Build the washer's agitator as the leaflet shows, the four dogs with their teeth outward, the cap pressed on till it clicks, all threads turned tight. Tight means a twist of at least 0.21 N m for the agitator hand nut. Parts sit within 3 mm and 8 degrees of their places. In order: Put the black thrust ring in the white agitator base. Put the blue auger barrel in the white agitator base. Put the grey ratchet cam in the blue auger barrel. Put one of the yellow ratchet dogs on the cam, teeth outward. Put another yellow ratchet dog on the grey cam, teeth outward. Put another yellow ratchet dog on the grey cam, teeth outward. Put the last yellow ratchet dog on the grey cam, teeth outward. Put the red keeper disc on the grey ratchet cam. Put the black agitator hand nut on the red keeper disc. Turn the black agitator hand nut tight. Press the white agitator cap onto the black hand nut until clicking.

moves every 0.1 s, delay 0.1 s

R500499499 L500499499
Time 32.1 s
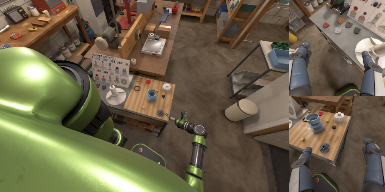C560 R559699328493560580599496511126t500425646i512574647m488574647e547652206 L384691362459574554589518542126t500575645i512426647m488426647e459653271 E532560

R503493497500502500500
R507482495500505500500
R513468492501512501500
R517455489501519501500
R520447488502525502500
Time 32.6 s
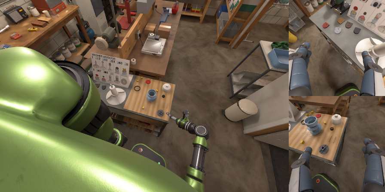C560 R562692326499560580600497504126t500425646i512574647m488574647e546652204 L384691362459574554589518542126t500575645i512426647m488426647e459653271 E532560

R521443487502529502500
R520444488503529502500
R519448489503525501500
R516456491502519501500
R513466492502513500500
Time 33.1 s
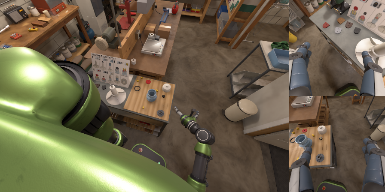C560 R571671322527558577595499467126t500425646i512574647m488574647e543650194 L384691362460574554589518542126t500575645i512426647m488426647e459653272 E532560

R509477494501508500500
R505487496
hold
hold
hold
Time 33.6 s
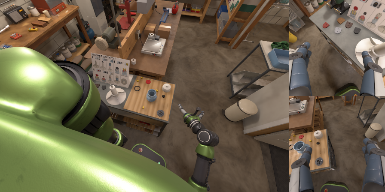C560 R574663320534558574591500459126t500425646i512574647m488574647e543650192 L384691362460574554589518542126t500575645i512426647m488426647e459653271 E532560

hold
hold
hold
hold
R500500498
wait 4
B501503505
B502507514
B503513524
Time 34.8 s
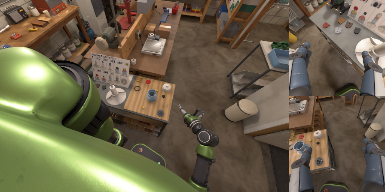C560 R574663320534558574591500459126t500425646i512574647m488574647e542650192 L384691362459574554589518542126t500575645i512426647m488426647e459653272 E532560

B503518533
B504522541
B505526550
B506531558
B507535564
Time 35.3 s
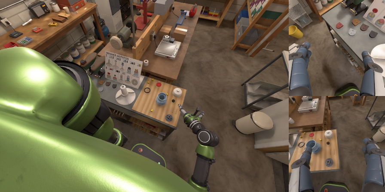C560 R574663320534558574591500459126t500425646i512574647m488574647e542650194 L384691362459574554589518542126t500575645i512426647m488426647e456653272 E532560

B507537570
R499499500 B507540575
B507542579
B507544581
B507544584
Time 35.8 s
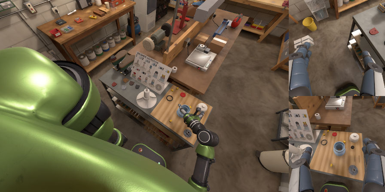C560 R574663320534558574591500459126t500425646i512574647m488574647e542650192 L384691362459574554589518542126t500575645i512426647m488426647e458653271 E532560

B508545584
B508545584
B507544582
B507542579
B507540575
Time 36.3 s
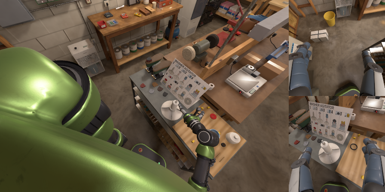C560 R574663320534558574591500459126t500425646i512574647m488574647e542650191 L384691361460574554589518542126t500575645i512426647m488426647e458653271 E532560

B507538571
B506534565
B506531558
B505527551
B505523543
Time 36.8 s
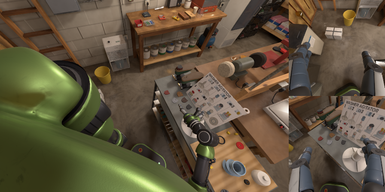C560 R574663320534558574591500459126t500425646i512574647m488574647e543650191 L384691361460574554589518542126t500575645i512426647m488426647e459653271 E532560

B504517534
B503513524
B501508515
hold
hold
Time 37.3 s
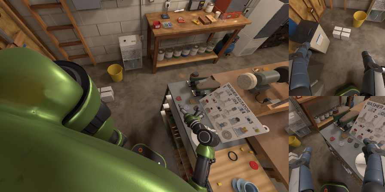C560 R574663320534558574591500459126t500425646i512574647m488574647e543650191 L384691361460574554589518542126t500575645i512426647m488426647e460653271 E532560

hold
hold
hold
hold
R500502499 L500502500
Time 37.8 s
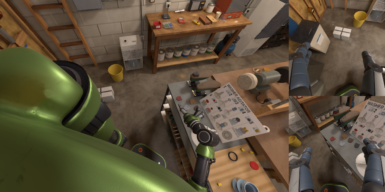C560 R574663320534558574591500459126t500425646i512574647m488574647e542650192 L384691362459574554589518542126t500575645i512426647m488426647e458653272 E532560

R500508499e500508500 L500507499e500508500
R501516498e500517500 L501516498e500517500
R500525499e500525500 L501525498e500525500
R500532499e500527499 L500532499e500528500
R500532499e500528499 L500531500e500528500
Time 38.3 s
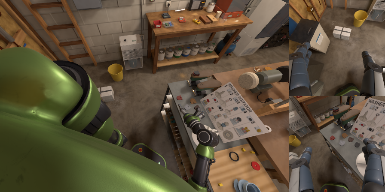C560 R574664320534558574591500459126t500425646i512574647m488574647e543650192 L384691362460574554589518542126t500575645i512426647m488426647e459653271 E532560

R500531499e500528499 L500530500e500528500
R500528499e500528500 L500528499e500528500
R500527499e500528500 L500527499e500528500
R500527499e500528500 L500527498e500528500
R501526499e500528500 L500526499e500528500
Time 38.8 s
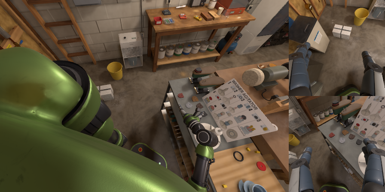C560 R574665320534558574591500459126t500425646i512574647m488574647e543650191 L384693362460574554589518542126t500575645i512426647m488426647e459653271 E532560

R501523499e500528501 L500523499e500528500
R501516499e500523502 L500516499e500523500
R500508499
hold
hold
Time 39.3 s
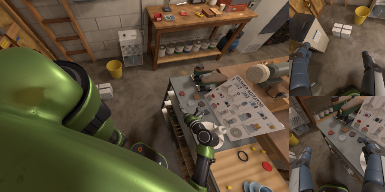C560 R574663320534557574591500459126t500425646i512574647m488574647e543650192 L384691362459574554589518542126t500575645i512426647m488426647e459653271 E532560

hold
E494499
E477498
E450495
E420492
E390489
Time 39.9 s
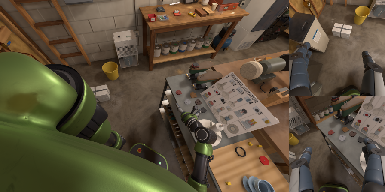C560 R567663325528558577594500466126t500425646i512574647m488574647e546650195 L374691352455574551585518549126t500575645i512426647m488426647e456653268 E528559

E366487
E347485
L501499500 E335484
E331483
E335484
